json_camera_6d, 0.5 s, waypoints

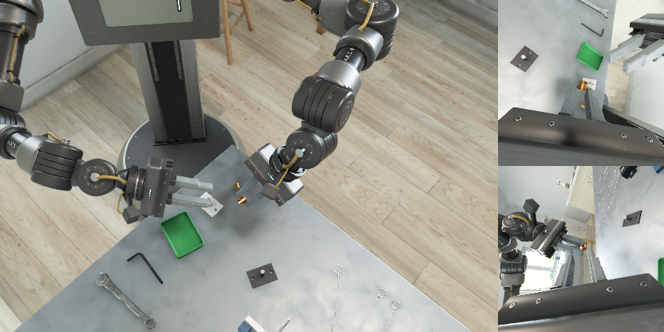R -90 59 889, 97 18 19, -24 87 42, 26. L -4 64 920, -55 49 67, -62 -78 6, 17. Camera 959, 2 -54 -84
{"right": {"position": [-0.090, 0.059, 0.889], "rotation": [0.095, 0.453, -0.886, -0.244, 0.874, 0.421], "gripper": 0.026}, "left": {"position": [-0.004, 0.064, 0.920], "rotation": [-0.551, 0.387, -0.739, -0.625, -0.779, 0.058], "gripper": 0.017}}

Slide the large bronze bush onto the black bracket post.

{"right": {"position": [-0.054, 0.069, 0.895], "rotation": [-0.002, 0.585, -0.811, -0.249, 0.785, 0.567], "gripper": 0.026}, "left": {"position": [-0.005, 0.061, 0.916], "rotation": [-0.481, 0.421, -0.769, -0.658, -0.753, 0.000], "gripper": 0.000}}
